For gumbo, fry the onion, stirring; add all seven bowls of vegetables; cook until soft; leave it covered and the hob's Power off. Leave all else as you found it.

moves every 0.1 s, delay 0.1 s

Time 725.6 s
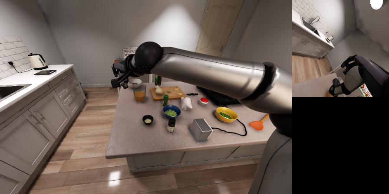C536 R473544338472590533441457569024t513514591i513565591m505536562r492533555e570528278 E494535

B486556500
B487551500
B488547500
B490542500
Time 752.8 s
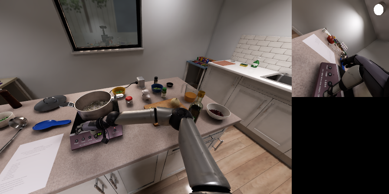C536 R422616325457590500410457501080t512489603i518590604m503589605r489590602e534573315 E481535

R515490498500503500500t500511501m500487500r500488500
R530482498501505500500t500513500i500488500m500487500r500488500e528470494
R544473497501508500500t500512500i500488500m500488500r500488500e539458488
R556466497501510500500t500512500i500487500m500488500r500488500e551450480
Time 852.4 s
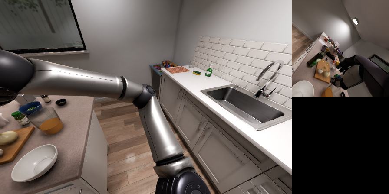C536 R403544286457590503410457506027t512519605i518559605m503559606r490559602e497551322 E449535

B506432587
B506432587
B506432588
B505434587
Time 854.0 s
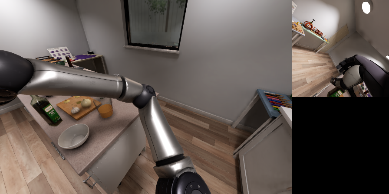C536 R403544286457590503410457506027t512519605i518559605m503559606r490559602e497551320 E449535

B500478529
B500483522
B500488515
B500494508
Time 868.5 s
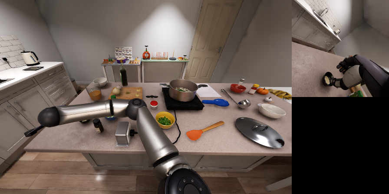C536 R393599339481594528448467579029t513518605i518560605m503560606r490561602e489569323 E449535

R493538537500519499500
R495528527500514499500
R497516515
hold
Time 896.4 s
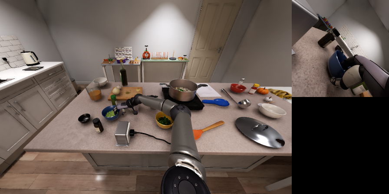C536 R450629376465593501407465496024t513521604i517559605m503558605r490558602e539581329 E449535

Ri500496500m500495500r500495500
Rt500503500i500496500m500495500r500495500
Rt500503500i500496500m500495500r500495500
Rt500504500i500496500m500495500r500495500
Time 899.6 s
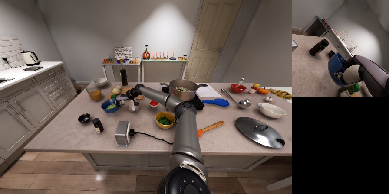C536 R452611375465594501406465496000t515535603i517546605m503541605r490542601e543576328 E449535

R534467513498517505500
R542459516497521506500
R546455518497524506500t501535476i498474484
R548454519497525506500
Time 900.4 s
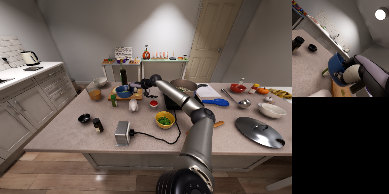C536 R475588386458590512418457537000t514535603i517546605m503541605r490542601e560578320 E449535

R549466520497526507500e516503488
R548472519497526506500e514503489
R548477519497526506500t500534476m502487491r500497499e513504490
R548483519498526506500e513504490
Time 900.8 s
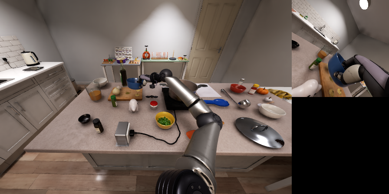C536 R490579393457588521434454559000t514535603i517546605m503541605r490542601e565580316 E449535

R548488520498526506500
R548493520498526506500
R547495520497526506500
R547497520497526506500t500535477i498474484m502487492r501496498
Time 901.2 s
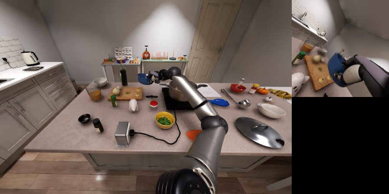C536 R505574400458586530456452576000t514535603i517546605m503541605r489542602e568581313 E449535

R547498520497525506500
R548499520497526506500
R547499520497526506500
R547499519497526505500
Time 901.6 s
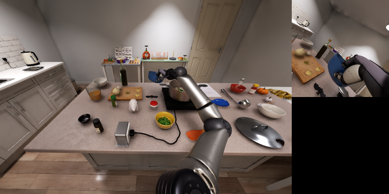C536 R520574407462585537482454587000t514535603i517546605m503541605r490542601e570582311 E449535

R547498520498526505500
R547498520498526505500
R546498520498525506500
R542498518498523508500
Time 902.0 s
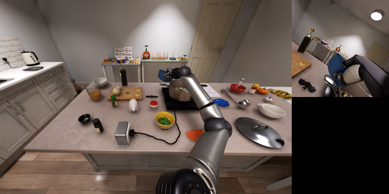C536 R533574413468584543506456590000t514535603i517546605m503541605r490542601e570582311 E449535

R536498515498520511500
R526498510499514515500
R516498505500509519500
R508499502501504523500
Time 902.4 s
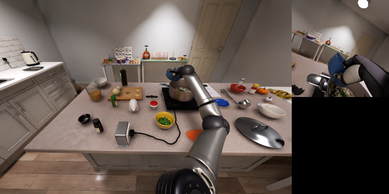C536 R547574420470582548534462586000t514535603i517546605m503541605r490542601e569581312 E449535

R505499500502502525500
R504499499502500526500
R505498498502500526500
R505497498502500526500
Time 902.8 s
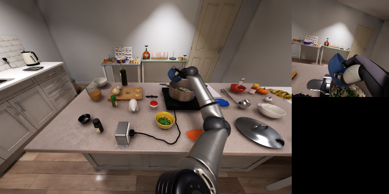C536 R549574421454574550544470585000t514535603i517546605m503541605r490542601e570582311 E449535

R506496498503500526500t499535477i498473483r501498499
R507495498503500526500
R509495498503500526500
R510495498502500526500
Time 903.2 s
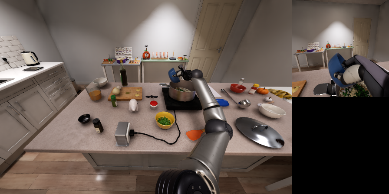C536 R551573421434555551551484584000t513534603i517546605m503541605r490542601e571584309 E449535

R512495498502500526500
R513495498502500526500
R514496497502500527500
R515497497502500527500r500499500
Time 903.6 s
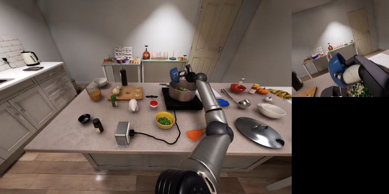C536 R554571420421533552554497584000t513534603i517546605m503541605r490542601e572587308 E449535

R516497497503500526500
R517497498503500526500
R518498498503500526500
R518499498502500527500
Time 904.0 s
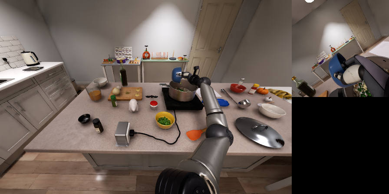C536 R558570420416511552553509584000t513534603i517546605m503541605r490542601e573590307 E449535

R517500497502500527500
R517501497502500526500
R517503497502500526500
R517503497502500526500
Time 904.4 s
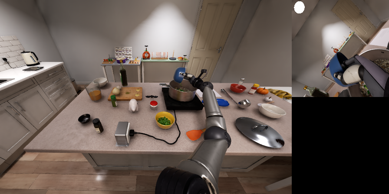C536 R565569420416483552548524584000t513534603i517546605m503540605r490542601e572594307 E449535

R516504498502500526500
R515504498502500525500
R513504498502500523500
R511503498502500519500
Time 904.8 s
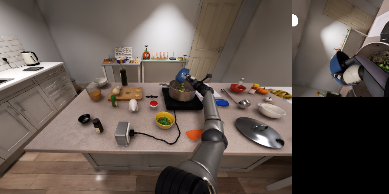C536 R570570419423463552541534585000t513534603i517545605m503540605r490541601e571598307 E449535

R508502498502500515500
R506501498501500511500
hold
R499498498500500501500
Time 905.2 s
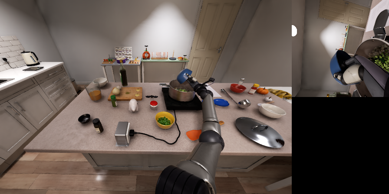C536 R575571419433446551533541585000t513533604i517544605m503540605r490542601e569601307 E449535

R495497499500500495500
R491496499500500489500
R487495500499500483500
R482494500499500476500
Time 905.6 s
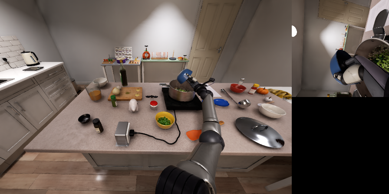C536 R574570419432447551533540585000t513533604i517544605m503540605r490542601e569600307 E449535

R478493500498500470500
R475492500498500465500
R473492500498500462500
R472493500498500461500
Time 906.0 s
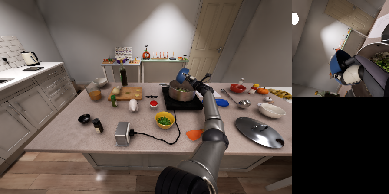C536 R568570420420470552544531585000t513533604i517544605m503540605r490542601e572596307 E449535

R472495500498500460500
R472497501498500460500e500484503
R474499501497500459500
R475500501497500459500
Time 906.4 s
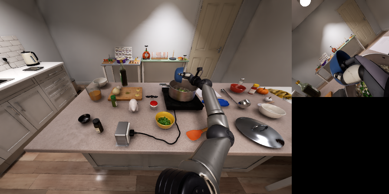C536 R560570420415506552553512584000t513533604i517544605m503540605r490541601e573589307 E449535

R477502500497500459500
R478502500498500459500
R481502500498500459500
R484501500498500459500
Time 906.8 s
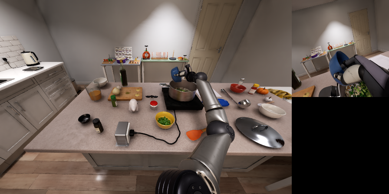C536 R553572420426544551553491584000t513533604i517544605m503540605r490542602e572585308 E449535

R487500500498500460500
R491500499498501461500
R493499499498501463500
R495499499498500469500
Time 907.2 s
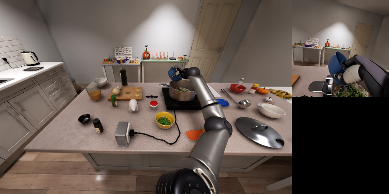C536 R550573421451572550545471585000t513533604i517545605m503541605r490542602e570581311 E449535

R496499499499500477500
R497499499499500486500
hold
hold
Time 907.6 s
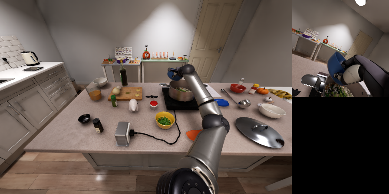C536 R549574421474583549536461585000t512534603i517545605m503541605r490543602e568580313 E449535

hold
hold
R495499497501498499500
R490499494502495499500
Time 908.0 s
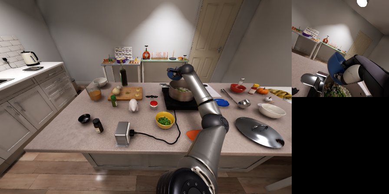C536 R549574421476584548535461585000t512534603i517545605m503541605r490543602e568580313 E449535

R480499489503489498500
R470498485504484497500
R462498482504479496500
R457498480505477495500
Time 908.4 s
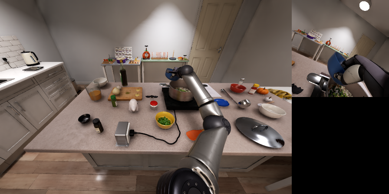C536 R546574419474584548529459587000t512534603i517545605m503541605r490543602e570581312 E449535

R455499479505476495500
R454499479505476495500
R454499479505476496500t499536477m502488492r500496498
R454499479505475496500
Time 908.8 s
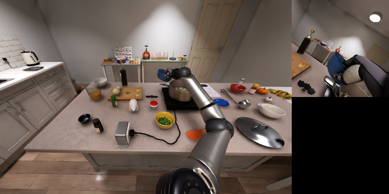C536 R531574412466583544502453588000t512534603i517545605m503541605r490543602e571582310 E449535

R454499479505475495500
R454498479505475495500
R454498479505475495500
R453499479505475496500
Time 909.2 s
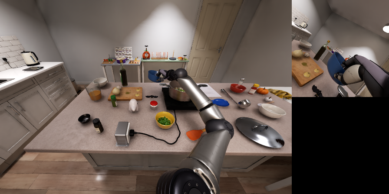C536 R517574406459583539477450583000t512534603i517545605m503541605r489543602e571582310 E449535

R453500479505475496500
R454502479505476496500
R454506479505476495500
R454510479505476495500
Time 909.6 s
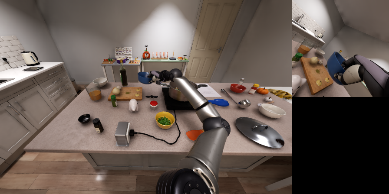C536 R503574400454583531454447571000t512534603i517545605m503541605r489544602e569582312 E449535

R454515479505475495500
R454520479505475496500
R454525479505475496500
R454530479505476496500
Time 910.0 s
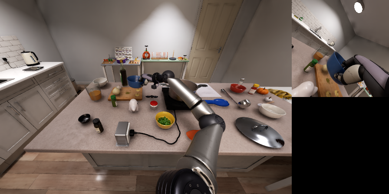C536 R490578394452584524436447556000t512534603i517545605m503541605r489544603e566581315 E449535

R453535479505476496500
R453539479505476496500t501535477m502487491r501494498
R454541480505475496500
R454542480506475496500
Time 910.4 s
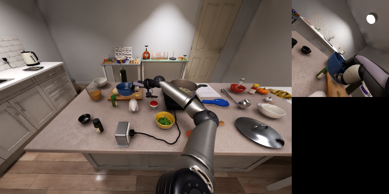C536 R476588387450585515422448535000t511534603i517544605m503542605r489544603e561579319 E449535

R454542479506475495500r501493497
R454543479506476496500
R458544481505479496500
R464545484504482497500
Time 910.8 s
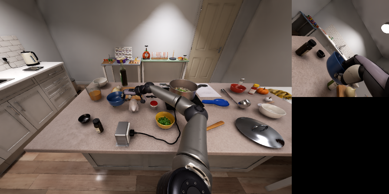C536 R460603380452588506413452507000t512534603i517544605m503542605r489544603e552577324 E449535

R474545489503487498500
R483545493t501535478m501487492r501492496
R491541496
R495535498
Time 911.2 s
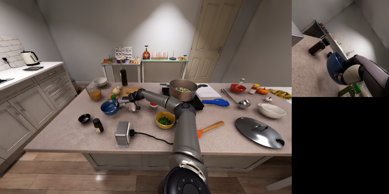C536 R451617376454589501411454491000t512534603i517544605m503542605r489544603e542578328 E449535

R498528499500500500500
R499521499t500527485i498480488m501490494r502494497
R500513499t499510496i500493497m500497498r501498499
Rt500499500i500501500m500501500r500501500
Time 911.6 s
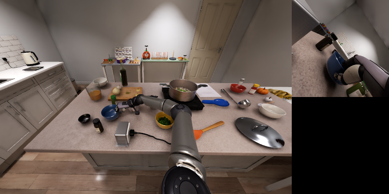C536 R449627376454589501412455490000t512534603i517545605m503542605r489543603e539581329 E449535

Rt500498500i500502500m501502500r499502500
R500500498t499497500i500503500m501503500r499504500
Rt499497500i500504500m500504500r500505500
Rt499488500i499513500m500514500r501511499
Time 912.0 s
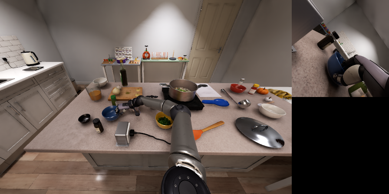C536 R449630376454589501412454490002t513530604i518547605m503544605r489546603e539582329 E449535

Rt500488500i500511500m500514500
Rt500492500r501509499
Rr500506500
Rm500502500
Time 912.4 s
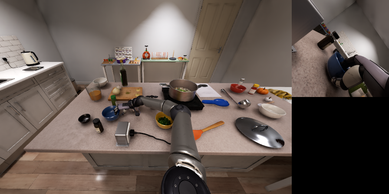C536 R449630376454589501412454490024t512520604i518558605m503556605r489555602e539582329 E449535

Rt501500501
hold
hold
R501494499
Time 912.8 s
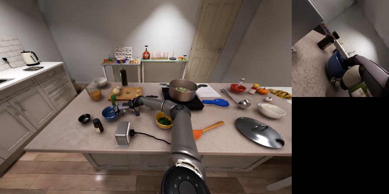C536 R450630376454589501412454490027t513519605i518559605m503559605r489560602e539582329 E449535

R503487498
R507474497
R510462496
R513450493
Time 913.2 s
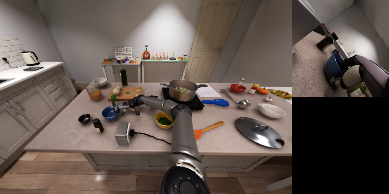C536 R450627376454589501412455490027t513519605i518559605m503559605r489560602e540581329 E449535

R512446488500499500500
R501454475500496500500
R488466461500493500500
R476478448500491500500e507500498
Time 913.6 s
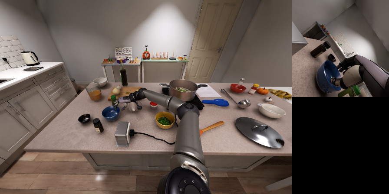C536 R453612373454589501412454489027t513519605i518559605m503559605r489560602e546577327 E449535

R469486441500489501500
R466490437500489501500
R465492435499488501500
R464492435499488501500
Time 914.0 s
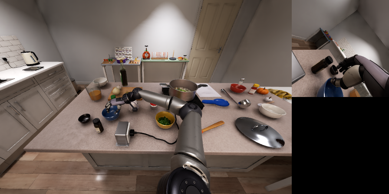C536 R446606357454589496413454480027t513519605i518559605m503559605r489560602e548576326 E449535

R464492434499488501500
R464492435500488501500
R464492434500488501500
R464492434500488501500e471494508
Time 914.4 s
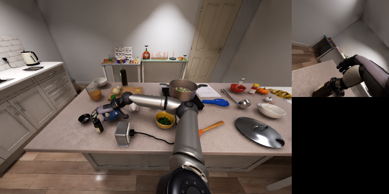C536 R435603336454588489417453469027t513519605i518559605m503559605r489560602e543575328 E449535

R464492435500488501500
R464492435500488501500
R464493434500488500500
R464492434500488501500
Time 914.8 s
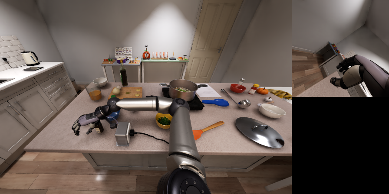C536 R424602316455588484422453459027t513519605i518559605m503559605r489560602e534572330 E449535

R464492434500489501500
R464493435500489501500
R464493435500489501500
R464492435500488501500
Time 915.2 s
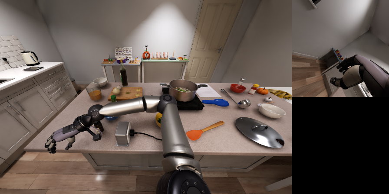C536 R414600299457588479427452451027t513519605i518559605m503559605r489560602e520568331 E449535

R464492434499488501500
R464492434499488501500
R464493434500488501500
R464492434500489501500e442497476
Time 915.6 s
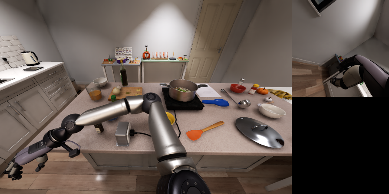C536 R403597279459587473434452442027t513519605i518559605m503559605r489560602e502564328 E449535

R464492434500489501500e443502473
R466493436500489501500e444504469
R468493440500489501500
R474494451500491501500
